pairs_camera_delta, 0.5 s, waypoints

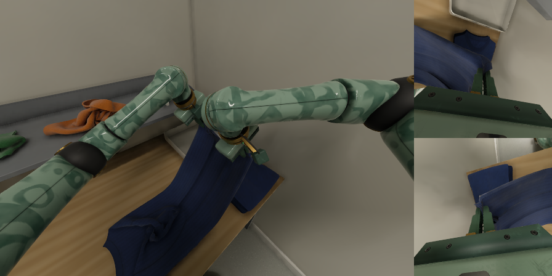R 114 43 428, 38 45 81, -65 75 -11, 4. L -16 -58 543, 38 46 81, 66 -75 11, 4. Base. Head 0 40. Camera 641, 0 -77 -64

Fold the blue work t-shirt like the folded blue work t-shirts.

R: position x=+1 y=-3 z=-1 rotation rx=+0.2 ry=+0.5 rz=+0.2 grip=-4 | L: position x=+0 y=-2 z=-1 rotation rx=+0.5 ry=+0.3 rz=-0.4 grip=-4 | base forward=+0 left=+0 turn_left=+0.0
